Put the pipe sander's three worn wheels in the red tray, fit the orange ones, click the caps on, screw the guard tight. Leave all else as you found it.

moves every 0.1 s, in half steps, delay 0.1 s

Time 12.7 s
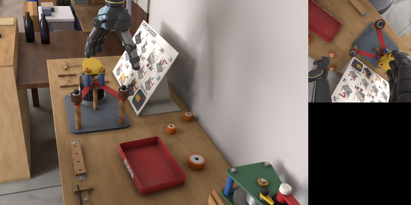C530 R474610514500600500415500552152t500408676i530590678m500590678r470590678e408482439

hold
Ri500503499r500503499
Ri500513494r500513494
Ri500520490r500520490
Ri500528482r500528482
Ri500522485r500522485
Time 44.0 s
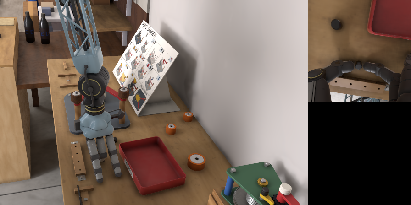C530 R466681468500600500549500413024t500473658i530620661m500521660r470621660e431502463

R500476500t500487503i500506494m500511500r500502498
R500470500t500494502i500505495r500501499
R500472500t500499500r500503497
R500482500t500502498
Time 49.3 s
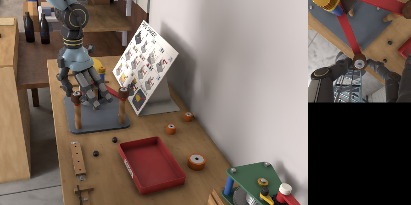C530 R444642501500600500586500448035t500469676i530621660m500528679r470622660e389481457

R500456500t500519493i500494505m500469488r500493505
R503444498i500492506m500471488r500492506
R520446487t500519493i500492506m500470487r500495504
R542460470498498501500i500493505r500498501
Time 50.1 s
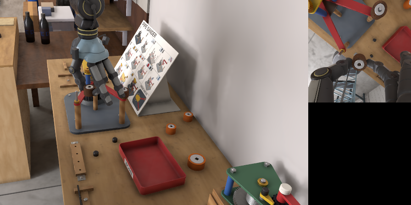C530 R460630490500600501586500450031t500471675i530607670m500525678r470604673e388478448

R599534429
R599536429499496498500i500495503
R599538429499496498500
R598542430
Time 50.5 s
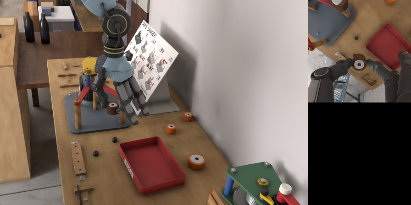C530 R481638475499600500588501452031t500471675i530603673m500525678r470602674e403484452

R598546430499498498500e588538495
R597548433499496498500e590542491
R597550433
R592554436501498497500
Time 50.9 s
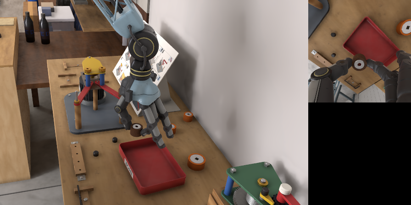C530 R501647461499600500589501454031t500471675i530600674m500525678r470602674e422492452

R586558438501498497500
R578560444
R557554462501498497500
R534546480
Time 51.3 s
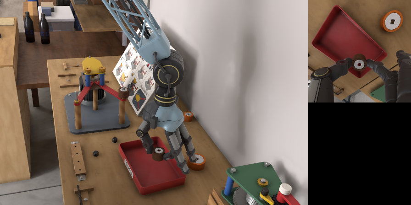C530 R519660449499600500590501455031t500471675i530600674m500525678r470602674e440503449

R513524491
R503508498499500498500
hold
R498498501
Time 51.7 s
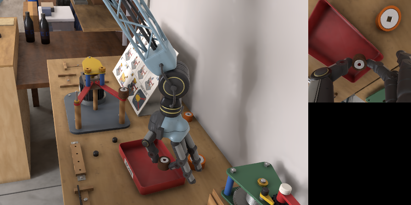C530 R522664447500600500590500456031t500471675i530600674m500525678r470602674e446508448

R500502500
R498516501
R497532507
R497540507
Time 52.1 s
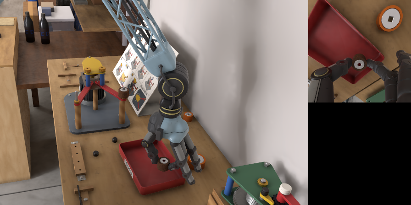C530 R521666447500600500590500456031t500471675i530600674m500525678r470602674e447508448

R499538503
R498528501
R498520501
R498510501
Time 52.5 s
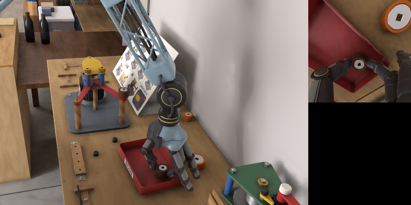C530 R521673448500600500590500456031t500471675i530600674m500525678r470602674e450513449

hold
hold
Rt500514496m500477492r500505497
Rt500505499m500492498r500502499
R500500500t500499500m500500501r500501500
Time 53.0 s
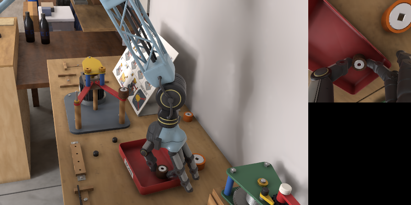C530 R521674448500600500590500456032t500471675i530600674m500525678r470603674e451513449

Rm500501500
R500500500t500499500
R500496500m500500499r500498501
R500480500t500497500i500504497m500503500r500503498
R498460501500498500500t500493500i500511493m500508500r500510494
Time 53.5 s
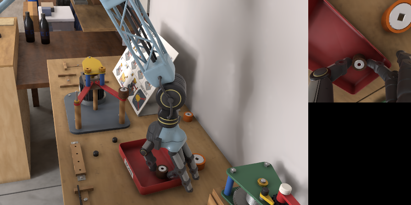C530 R521674448500600500590500456036t500468676i530600674m500528678r470602674e451513449

R495442511500494500500t500488500i500515491m500512500r500514491
R488432525500486500500t500491500i500516489m500509500r500516488
R473428549500476500500t500496500i500513490r500513490
R459426573500464500500t500499500i500509492
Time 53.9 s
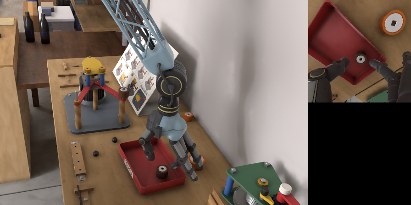C530 R520663450500600500592500460055t500460676i530614666m500538678r470614666e444507449

R449430589499456503500i500506495r500509492
R448436595499452503500r500505496
R446442596499448503500i500502498r500504496
R446444599500446500500
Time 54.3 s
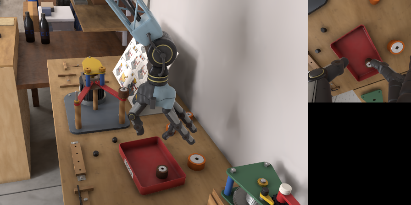C530 R511649467500600500599500488057t500459676i530624657m500539678r470622659e431497451

R444446600500446500500
R443450603501446502500r500501499
R443456603499448503500
R443460603499450503500
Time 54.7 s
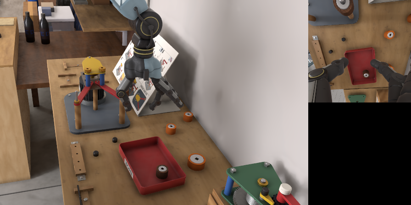C530 R499638487501600500596499527057t500459676i530624657m500539678r470625657e420491453

R442470601501456502500
R448480595501464502500
R459500573500474500500
R474514548500482500500
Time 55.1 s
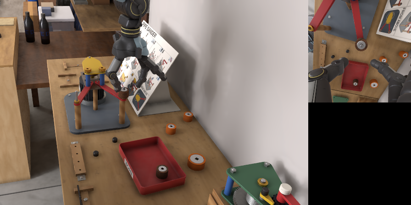C530 R487631508500600500583500556057t500459676i530624657m500539678r470625657e414489456

R488514522
R497506507
hold
hold
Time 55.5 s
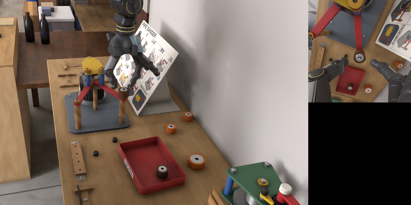C530 R483633514500600500578500563057t500459676i530624657m500539678r470625657e414490459

R500512500t500502500m500498500
R500522500t500505500m500494500
R500530500
R502530499t500505500m500494500
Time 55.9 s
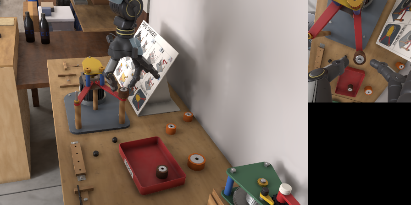C530 R483636515500600500578500563052t500461676i530624657m500536678r470625657e415491460

R499528498t500505500m500494500
R499526498t500505500m500494500
R500518500t500505500m500494500
R500506500t500505500m500494500
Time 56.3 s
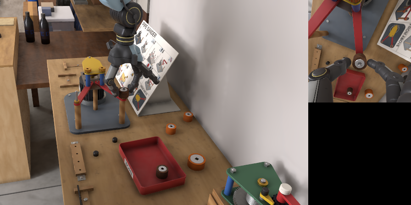C530 R483642514500600500578500563040t500466676i530624657m500529678r470625657e418493462

Rt500505500m500494500
Rt500501500m500500499
Rt500506498i500498502m500488496r500497503
R500498500t500513495i500495505m500477491r500493506
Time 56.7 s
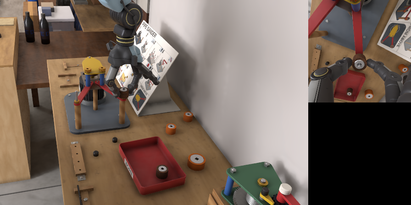C530 R484642514500600500578500563035t500469676i530624657m500528679r470625657e418493462

R500488500t500519493i500493506m500469487r500493506
R500476500i500492506r500492506
R500458500i500492506r500492506
R501448497500498500500t500518494i500492506m500471488r500492506
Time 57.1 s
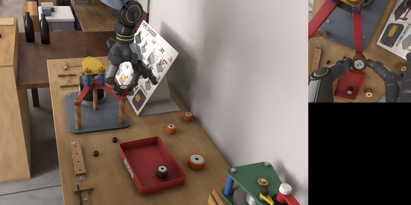C530 R484639514500600500578500563032t500471675i530616664m500525678r470617664e417493461

R507446481500494500500i500492505r500492505
R514456460500488500500i500492505r500492505
R524482428501478502500i500492505r500492505
R535508405499470503500i500492505r500492505
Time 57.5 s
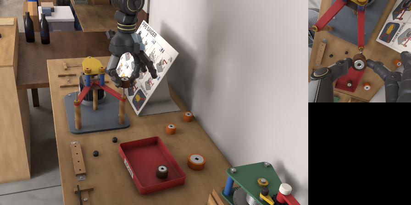C530 R485629509501600501574499568032t500471675i530607670m500525678r470607670e413488456

R541530391498464501500i500492505r500492505
R541538391500460500500
R536542392500456500500
R536546392500454500500
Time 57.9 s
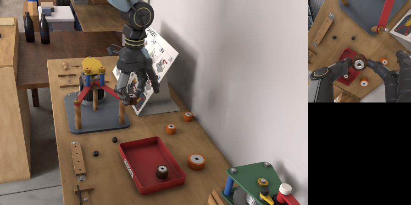C530 R494635487500600501553499585032t500471675i530599675m500525678r470599675e418488447

R536552395500454500500
R537554396500456500500
R536556399499456498500
R536560402499458498500i500499500r500501499
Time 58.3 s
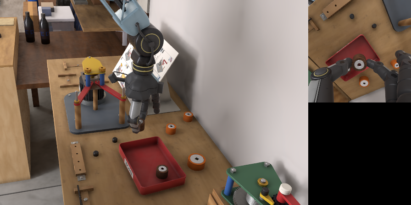C530 R501646466499600501523499597032t500471675i530598675m500525678r470598676e428492437

R531564410500464500500
R527566422500470500500
R518558445499478498500i500498501r500498500
R511546469499486498500
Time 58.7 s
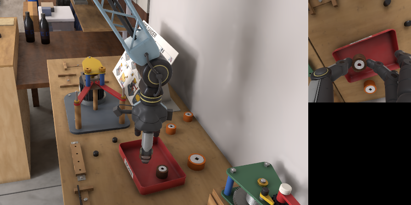C530 R508660448499600501498499600032t500471675i530597675m500525678r470599675e439498427

R504524488i500497501r500497501
R502508496499498498500
hold
hold
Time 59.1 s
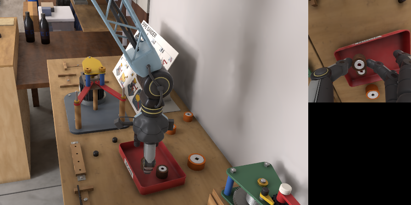C530 R509664445500600500493500600032t500471675i530594677m500525678r470595676e444502425

hold
R502516499
R504532499
R504540499
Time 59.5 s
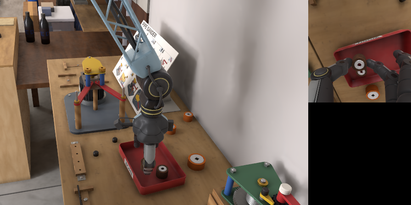C530 R509666445500600500493500600032t500471675i530594677m500525678r470595676e444502425

R503536501
R498528501
R498520501
R500510500
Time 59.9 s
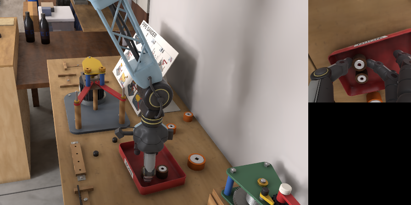C530 R510673445500600500493500600032t500471675i530594677m500525678r470595676e449507426

hold
R500500500
hold
Rt500514496m500478492
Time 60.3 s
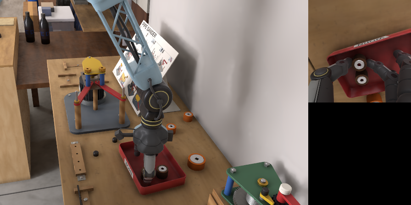C530 R510674445500600500493500600032t500471675i530594677m500525678r470595676e450508427

Rt500505499m500492498
R500498500t500499500m500500501
Rm500501500
Rt500499500
Rm500500499
R500496500t500497500m500502500
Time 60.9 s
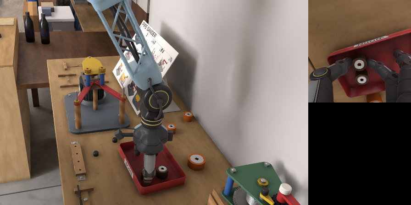C530 R510674445500600500493500600036t500468676i530594677m500528678r470595676e450508427

R500478500t500494500i500510495m500507500r500510495
R498458504500502500500t500493500i500517491m500508500r500519489
R491440516500520500500t500496500i500517491m500505500r500520488
R484432530500542500500t500499500i500516490r500518488
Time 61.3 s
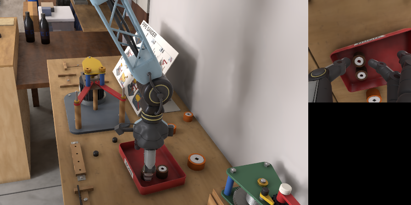C530 R509668446500600500495500600048t500463676i530605671m500534678r470607670e447505426

R474434551500564500500i500515489r500512492
R466440564500578500500i500512491r500508493
R463448570500586500500r500504496
R465454567501586502500i500503497r500503497
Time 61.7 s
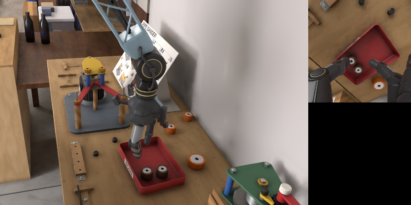C530 R504655456501600500542499591049t500463676i530623659m500535678r470621660e436496435

R467460563501586502500i500502498
R469464559498584501500i500503497r500505496
R469466559498582501500i500504496r500505496e456486542
R471468558500582500500e457486536
